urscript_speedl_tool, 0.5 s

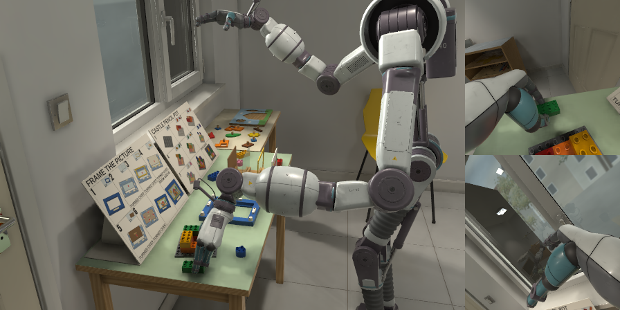R -93 163 1891, -51 21 -83, -86 -19 48, 119, tips 21 -14 152, 30 130 154, 6 130 155. L -125 746 982, -35 93 -2, 5 4 100, 12, tips 21 -35 153, 24 -81 154, 9 -54 81. Camera 1510, -1 38 92, 100 3 0

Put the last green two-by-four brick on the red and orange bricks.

speedl(in_tool([0.000, 0.000, 0.000, 0.00, 0.00, 0.00]), a=5) # right
rq_move(0) # right
set_thumb([0.000, 0.000, 0.000]) # right
set_index([0.000, 0.000, 0.000]) # right
set_middle([0.000, 0.000, 0.000]) # right
speedl(in_tool([0.035, 0.086, -0.125, 0.00, 0.00, 0.00]), a=5) # left
rq_move(255) # left
set_thumb([0.001, 0.002, 0.001]) # left
set_index([0.000, 0.000, 0.000]) # left
set_middle([0.000, -0.004, -0.003]) # left
